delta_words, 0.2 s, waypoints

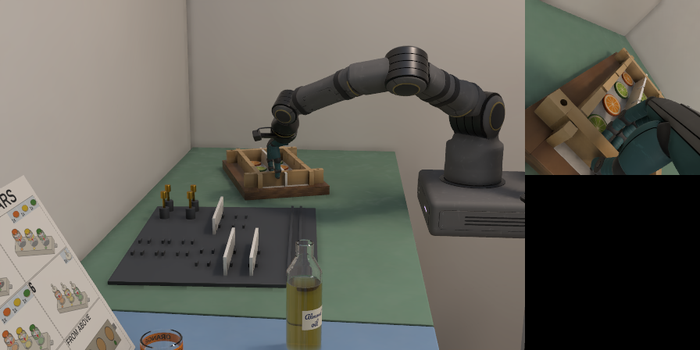R 31 472 1821, 4 100 3, -20 -2 98, 20, tips 13 22 104, 19 54 106, 3 55 105. Base. Camera 1370, 0 25 97, 100 1 0

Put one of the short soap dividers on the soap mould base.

R right 0 tipaway 0 open 4t500499500i499504499m500503500 B500500500
